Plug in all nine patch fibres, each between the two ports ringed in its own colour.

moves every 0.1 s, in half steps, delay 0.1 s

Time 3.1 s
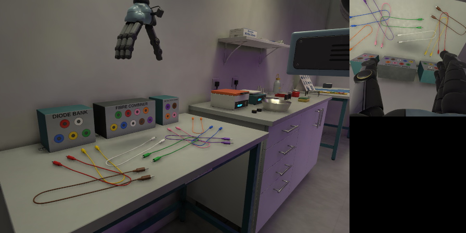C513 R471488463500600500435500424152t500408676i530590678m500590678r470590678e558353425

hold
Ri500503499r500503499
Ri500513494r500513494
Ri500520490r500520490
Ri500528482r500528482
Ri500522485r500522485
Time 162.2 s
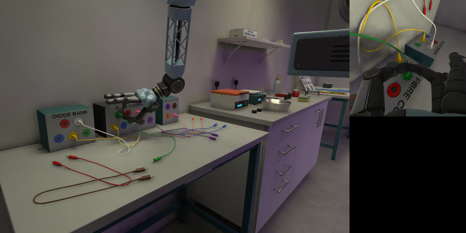C513 R445555478419555478456420459000t500490658i530607670m500507661r470608670e517413446

Rt500504498i500505497m500493496r500508494
Ri500506496r500506495
Ri500506496r500503497
Ri500505496r500502498
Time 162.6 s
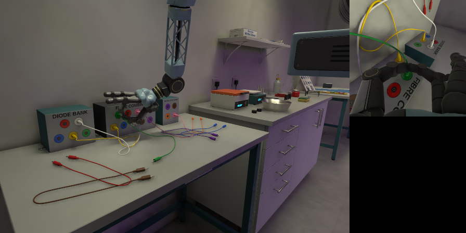C513 R445555478419555478456420459000t500489658i530612667m500507661r470617664e517413446

R489496512t500503498i500504497m500494497
R495498504t500498499i500505496m500501498r500503498
R502498499t500491500i500507494m500510499r500505496
R507496502t500487501i500508494m500514499r500506495
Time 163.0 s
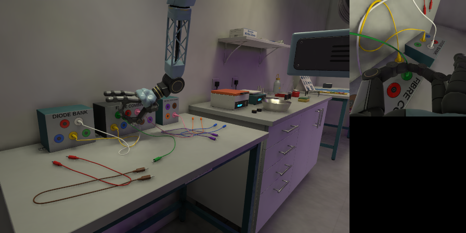C513 R445555478419555478456420459000t500489658i530616664m500507661r470618662e517412445

R515490505t500488500m500514501
R524482509t500493500m500508501
R532476503
R539472490
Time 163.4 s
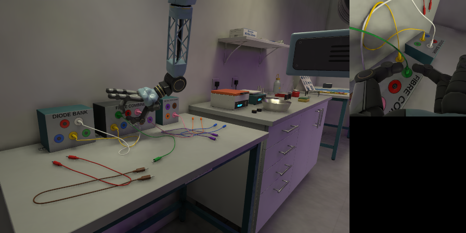C513 R448553479419555479457420459021t500477658i530625657m500521660r470625657e518410446

R542474471502496499500
R543484452505486496500
R547498438509474492500
R550510430517460485500
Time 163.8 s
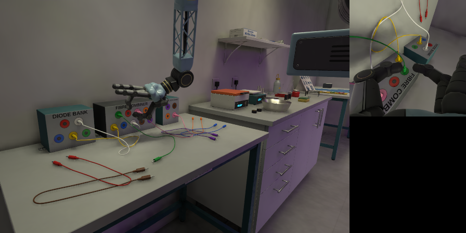C513 R455548475420555478457421457022t500476658i530625657m500522660r470625657e521403444

R550516427522450483500e478486448
R544520426526444485500
R541522429528442486500
R541524432530442489500
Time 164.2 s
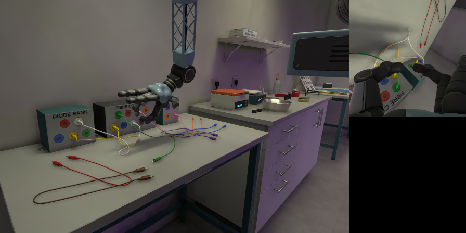C513 R467551458437568463469433432023t500476658i530625657m500522660r470625657e517400435

R543526430530442492500
R541528429531440496500
R538530432531440499500
R537530436534440502500
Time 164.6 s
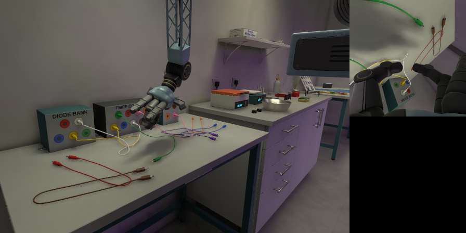C513 R476557444457579457499452412023t500476658i530625657m500522660r470625657e512398422

R535530440534438508500e479500428
R532530445533436511500
R529532451530438513500
R528534456526446514500
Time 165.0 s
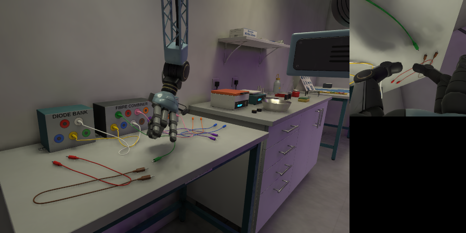C513 R484563431471588461541475412023t500476658i530625657m500522660r470625657e508398408

R523536466519458513500
R516538476511474509500
R507534486504486505500
R503526495
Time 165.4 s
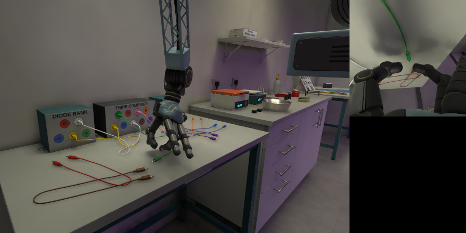C513 R489571424474590466568492427023t500476658i530625657m500522660r470625657e505402403

R503516497
R502508499
hold
hold
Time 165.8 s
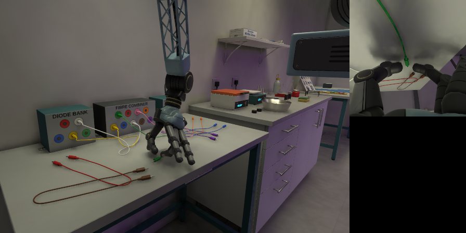C513 R489575423475590465570492429023t500476658i530625657m500522660r470625657e504405403

hold
R500504500501502502500
R500512500
R500516500
R500516500
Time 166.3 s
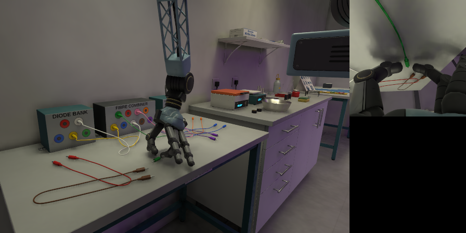C513 R489575423474590466569493428023t500476658i530625657m500522660r470625657e503406403

R500512500
R500508500
hold
R501502502
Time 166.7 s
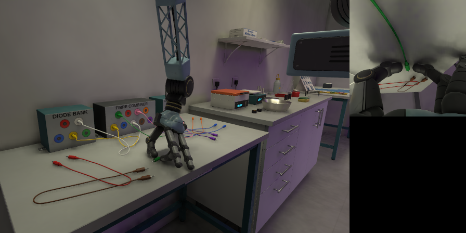C513 R489579423474590466569493428022t500476658i530625657m500522660r470625657e503408404

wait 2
R502502499500500497500t500504500m500496500
Rt500506500m500495500
Rm500495500
Rm500495500
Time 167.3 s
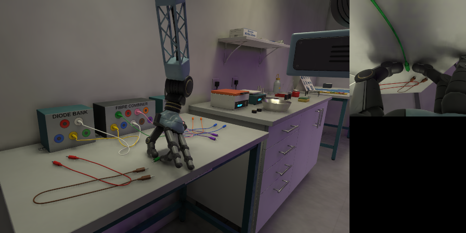C513 R489579423474591466569493428019t500478657i530625657m500520660r470625657e502408404

R501500502t500503501m500495500
Rm500495500
Rt500503501m500495500
Rt500499500m500499500
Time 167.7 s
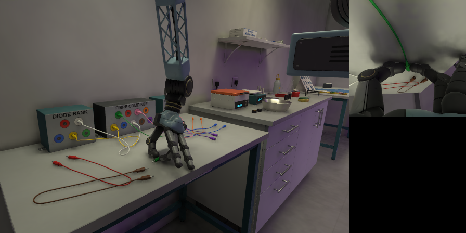C513 R489579423475591466569493428008t500483658i530625657m500514660r470625657e502408404

Rt500507495i500498502m500487492r500498502
Rt500514490i500495505m500476482r500495505
Rt500515490i500492507m500476482r500492507
Rt500515491i500492507m500476484r500492507
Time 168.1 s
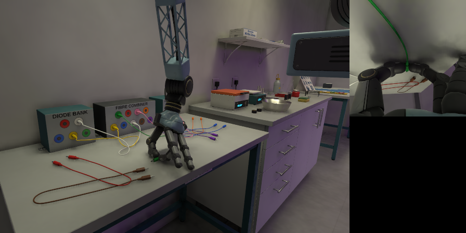C513 R489579423475591466569493428005t500484657i530623658m500512660r470623658e502408404

Rt500517490i500492506m500473482r500492506
Rt500518489i500491507m500473481r500492506
R494490500t500519488m500472480
R489474499501502502500i500492506m500471479r500494504
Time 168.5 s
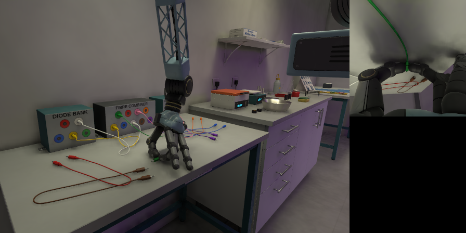C513 R489579423475591466569492428004t500484658i530619662m500512660r470613666e503408404

R476466500497510497500t500519487i500492506r500496502
R463466500492520494500t500518488i500493504m500472480r500497502e509476489
R446472505485534489500t500515490i500493505m500476484r500494503
R434476510480546486500t500516490i500495503m500475483r500493504
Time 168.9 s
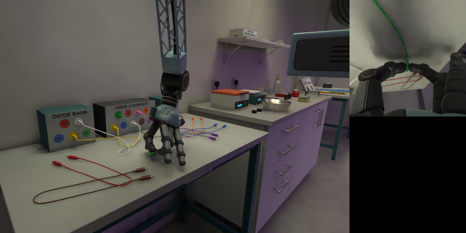C513 R486573423475591466565490425004t500484658i530611668m500512660r470607670e504403402

R431480515474552486500t500518487i500495503m500471479r500495503
R429482520472556487500t500520486i500501499m500469476r500495502
R426486522469558490500t500521484m500467474
R425488524468558494500t500523484m500466474r500497501
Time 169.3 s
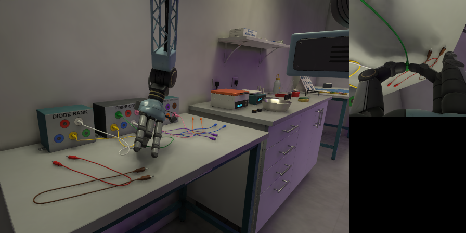C513 R470568426470587460531469410004t500484658i530600675m500512660r470601674e505403406

R426490525469558498500r500496502
R426490528469558501500r500496502
R427492529467558505500
R429494531468558509500
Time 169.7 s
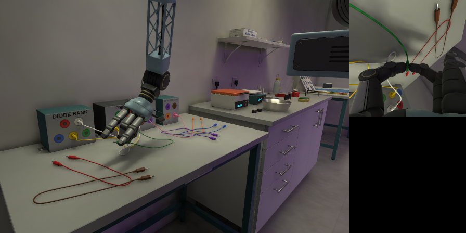C513 R454566431456579457491449415004t500485659i530603673m500512661r470596676e506407415

R434496531471560512500m500465472e504524544
R436498530471560515500e503526540
R439502530475556517500e502530536
R441504533478550517500e500534530
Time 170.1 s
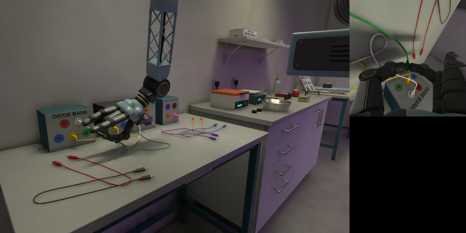C513 R439565437434566464464430438004t500485659i530603673m500512661r470595676e507412425

R450506531485536513500
R461510526492522509500
R473512521
R485512516
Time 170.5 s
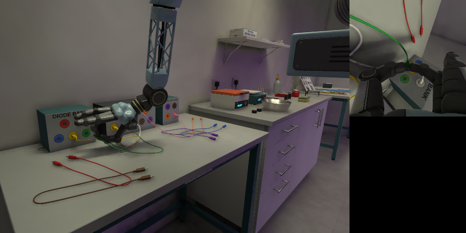C513 R428566444421556476456420458004t500485659i530603673m500512661r470595676e507418430

R492506509t500521485i500504497m500467475r500498500
Rt500518488i500502499m500471480r500495502
Rt500515490i500501500m500476484r500493503
Rt500512493i500502499m500481488r500495502
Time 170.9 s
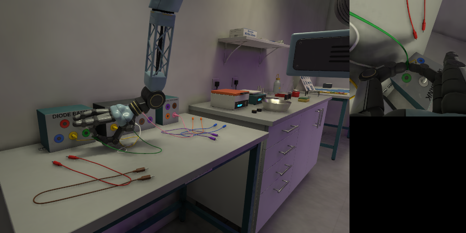C513 R426567446420555477457420459004t500484659i530602674m500512661r470593677e506420431

Ri500508495r500504499
Ri500510493r500519490
Ri500510493r500521489
Ri500508494r500520488
